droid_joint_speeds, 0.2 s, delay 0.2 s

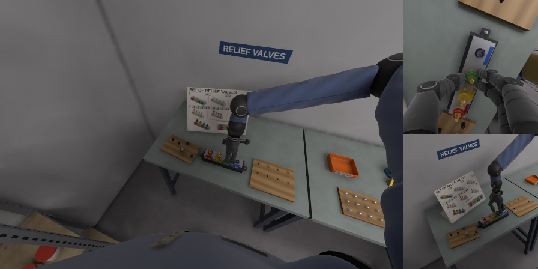R joints 91 30 -116 118 -67 -11 -6, 603 -94 76, 1 0 -100, -100 -3 -1, 19, tips 0 -22 177, 15 20 178, -15 20 178. Torso joints 856. Base. Camera 135 3 817, 63 8 -77, 12 -99 0

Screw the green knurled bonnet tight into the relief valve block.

[-0.13, 0.05, 0.16, -0.01, -0.14, -0.05, 1.79, 0.97, 0.000, 0.000, 0.000, 0.000, 0.000, 0.000, 0.000, 0.000, 0.000, 0.004, 0.000, 0.000, 0.00]
